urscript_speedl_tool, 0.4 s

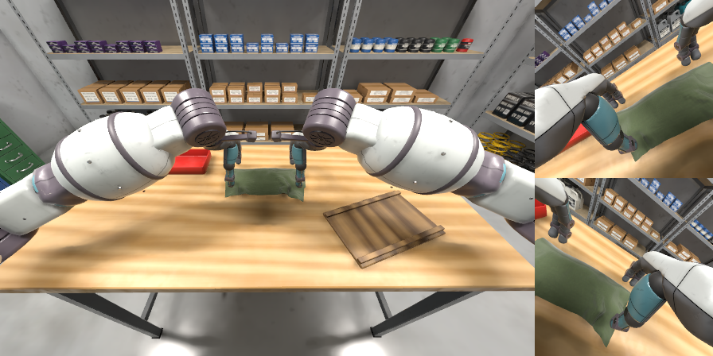R 94 380 457, 0 100 0, 0 0 100, 86, tips 21 5 153, 30 111 154, 6 111 154. L -108 380 459, 0 100 0, -1 0 -100, 86, tips 21 -5 153, 30 -111 154, 6 -111 155. Base. Head 0 42. Camera 429, 0 67 74, 100 0 0

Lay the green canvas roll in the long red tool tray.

speedl(in_tool([0.000, 0.004, 0.062, 0.00, 0.00, 0.00]), a=5) # right
rq_move(70) # right
set_thumb([0.000, 0.000, 0.000]) # right
set_index([0.000, 0.000, 0.000]) # right
set_middle([0.000, 0.000, 0.000]) # right
speedl(in_tool([-0.002, -0.003, 0.065, 0.00, 0.00, 0.00]), a=5) # left
rq_move(68) # left
set_thumb([0.000, 0.000, 0.000]) # left
set_index([0.000, 0.000, 0.000]) # left
set_middle([0.000, 0.000, 0.000]) # left
set_base([0.000, 0.000, 0.000])
set_head([0.00, 0.00])
